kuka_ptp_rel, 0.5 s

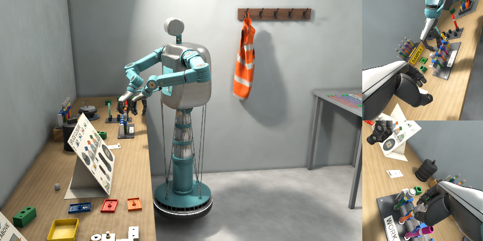R joints 70 0 -91 86 30 -75 80, 457 115 1000, 2 6 -100, 97 24 3, 14, tips 14 31 123, 24 60 125, 4 59 125. L joints 67 81 -79 111 93 -43 -20, 418 331 1052, -1 0 -100, -71 70 0, 33, tips 15 -23 125, 21 -71 125, 4 -71 126. Torso joints 432. Base. Camera 937 2237 1639, -36 -88 -31, -92 38 0

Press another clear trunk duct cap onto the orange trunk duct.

R: PTP_REL {A1 -1.08, A2 -0.05, A3 -0.52, A4 -1.07, A5 -1.25, A6 1.31, A7 0.17}
R: GRIP(0.0)
R: SET_thumb({thumb_x -0.4, thumb_y 1.9, thumb_z -2.7})
R: SET_index({index_x -0.3, index_y -0.2, index_z -0.3})
R: SET_middle({middle_x -0.5, middle_y -2.9, middle_z -1.4})
L: PTP_REL {A1 0.05, A2 -0.19, A3 0.04, A4 -0.29, A5 0.15, A6 -0.14, A7 -0.14}
L: GRIP(32.9)
